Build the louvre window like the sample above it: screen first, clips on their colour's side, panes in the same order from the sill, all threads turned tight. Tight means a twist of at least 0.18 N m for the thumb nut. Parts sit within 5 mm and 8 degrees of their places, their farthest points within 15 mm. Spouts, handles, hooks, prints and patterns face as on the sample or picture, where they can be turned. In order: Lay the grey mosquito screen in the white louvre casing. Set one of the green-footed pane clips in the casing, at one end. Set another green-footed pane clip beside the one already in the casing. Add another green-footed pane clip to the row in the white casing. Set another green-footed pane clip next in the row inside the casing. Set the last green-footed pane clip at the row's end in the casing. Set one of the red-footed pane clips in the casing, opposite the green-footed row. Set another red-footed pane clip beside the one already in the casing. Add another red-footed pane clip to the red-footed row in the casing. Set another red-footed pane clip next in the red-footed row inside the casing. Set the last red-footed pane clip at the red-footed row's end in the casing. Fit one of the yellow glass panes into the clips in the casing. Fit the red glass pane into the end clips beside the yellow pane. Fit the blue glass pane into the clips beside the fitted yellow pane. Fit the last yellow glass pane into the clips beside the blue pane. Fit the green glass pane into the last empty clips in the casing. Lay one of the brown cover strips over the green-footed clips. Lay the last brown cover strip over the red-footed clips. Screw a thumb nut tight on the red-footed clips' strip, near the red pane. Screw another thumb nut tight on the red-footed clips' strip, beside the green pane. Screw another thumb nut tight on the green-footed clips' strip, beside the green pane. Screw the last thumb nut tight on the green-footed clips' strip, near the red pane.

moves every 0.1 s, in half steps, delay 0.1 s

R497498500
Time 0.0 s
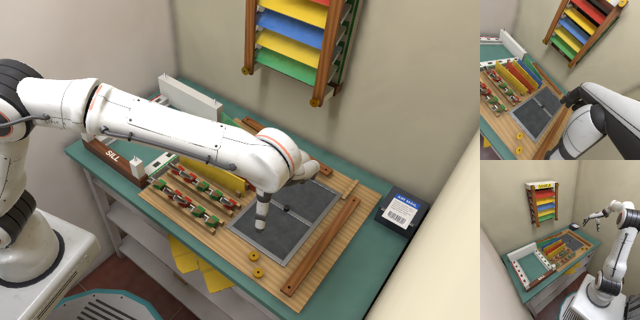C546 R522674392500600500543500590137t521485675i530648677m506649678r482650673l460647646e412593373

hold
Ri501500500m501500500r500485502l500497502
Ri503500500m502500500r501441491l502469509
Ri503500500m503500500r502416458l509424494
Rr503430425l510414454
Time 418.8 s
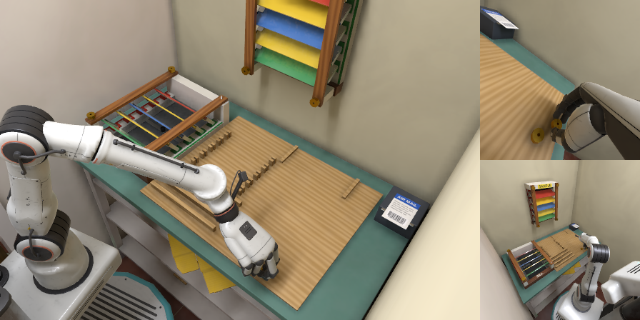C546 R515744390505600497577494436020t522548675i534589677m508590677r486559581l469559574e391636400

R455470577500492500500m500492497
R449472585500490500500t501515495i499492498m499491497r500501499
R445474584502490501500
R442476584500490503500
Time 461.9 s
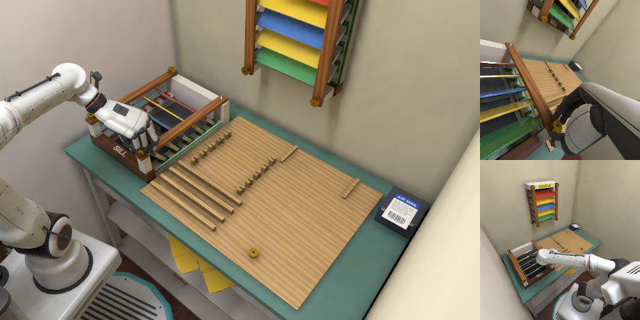C546 R424719478507600500599493487027t521539677i534586679m509588679r486557594l470555585e369637378

Rt503530490i498485494m499485493r500500496l501500496
Rt504534488i497482493m499482492r500500496l501501496
R498498499500502500500t503532488r500500496l501501496
R500498500500516500500t503530490r500500496l501501496
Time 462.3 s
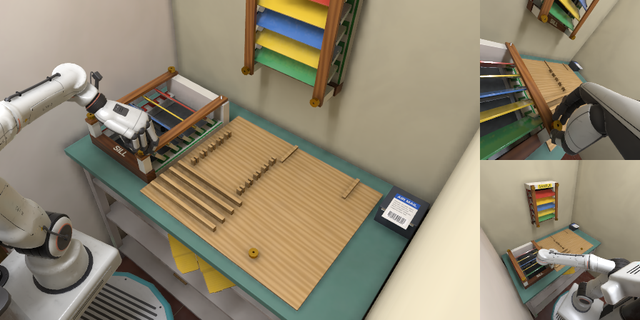C546 R424719478507600500599493486019t522545675i534584678m509586678r486557590l470556581e369637378

R500498500500530500500t502524492i497486495m499485494r500501496
R500498500500538500500t502523493i497487496m499486494r500501496l500501497
R498500499500540500500t504524492m499485493r500501496l500501497
R498500499499538502500t506528490i497486495m498482492r499501496l500501497
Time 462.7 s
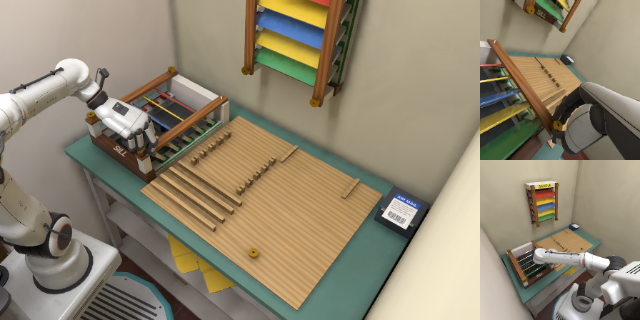C546 R424719478507600499594493468019t519545676i534583678m510587678r486558585l470557577e370635385

R498500499499538502500t508531489i497485494m498480491r499501496l500501497
R497498497499540502500t508533488i497484494m498479490r499501497
R497498497499540502500t509532488i497485494r500502498l500501498
R500500497500540500500
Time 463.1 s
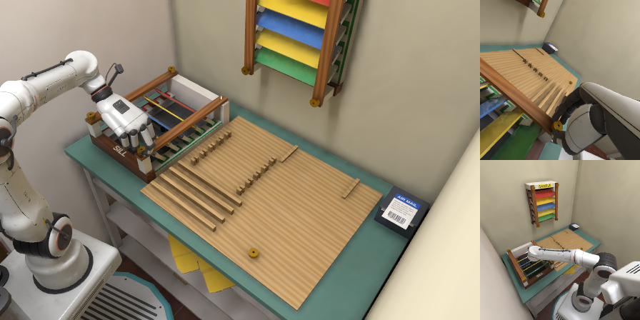C546 R424719478506600497581493442018t518545675i534581677m509587678r486559580l469559573e372634396

R500498497500540500500
R500498497499540502500t511533488i497488495r499502499
R500500497499540502500
R500498497500540500500
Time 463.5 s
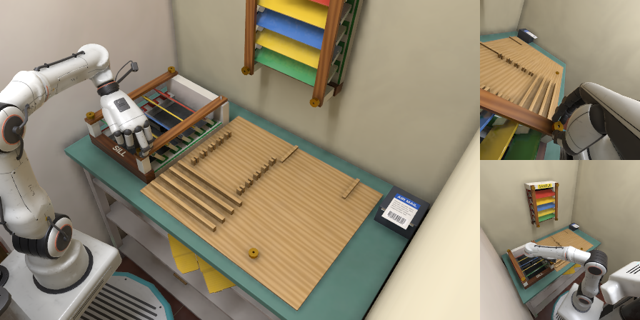C546 R424719478505600495561493421017t516545675i533579677m509587678r486560579l469559572e374634406

R500498497500536500500t513533488m498477490
R497498497500524500500
Rt516533487i498490496m498477489
R500498497502504501500
